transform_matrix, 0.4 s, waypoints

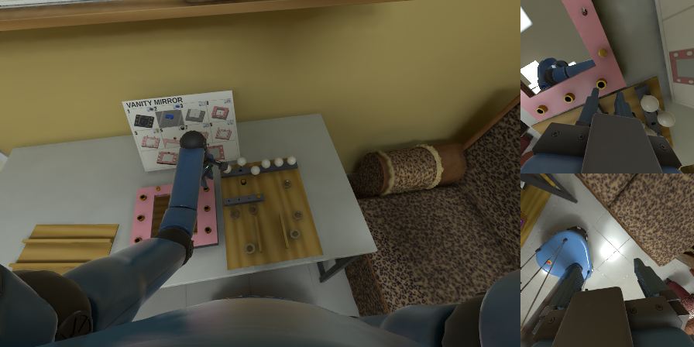R 31 -511 117, 0 0 -100, -40 -92 0, 94. L 568 232 94, 0 1 -100, 91 -41 0, 31. Base. Camera 100 3 884, 54 3 -84, 5 -100 0
right matrix: 0.917 -0.400 -0.003 0.031 -0.400 -0.917 0.002 -0.511 -0.003 0.000 -1.000 0.117; gripper: 0.094
left matrix: 0.411 0.912 0.003 0.568 0.912 -0.411 0.007 0.232 0.008 0.000 -1.000 0.094; gripper: 0.031
base: 0.000 0.000 0.000

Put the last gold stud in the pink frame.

right matrix: 0.917 -0.400 -0.003 0.032 -0.400 -0.917 0.002 -0.511 -0.003 -0.001 -1.000 0.117
left matrix: 0.403 0.915 0.003 0.549 0.915 -0.403 -0.001 0.078 0.000 0.003 -1.000 0.088
